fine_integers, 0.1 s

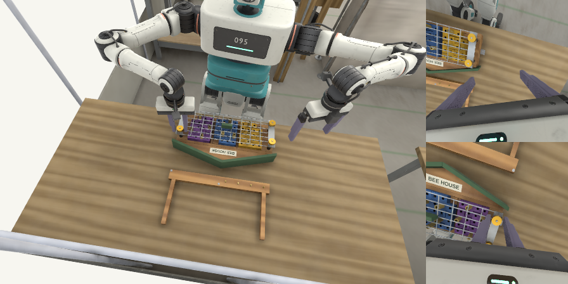R 414 -166 106, 0 0 -100, 25 -97 0, 35. L 365 314 194, 0 0 -100, -47 88 0, 128. Base. Camera 882 58 878, -49 -9 -87, -24 97 4
41415,-16585,10623,-31126,-3983,60,3534,36545,31365,19357,-7571,30482,19,12800,0,0,0

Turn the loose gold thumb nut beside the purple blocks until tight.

41387,-16568,10639,-29221,-11468,71,34,36525,31338,19385,-7531,30470,-13,12800,20,10,3
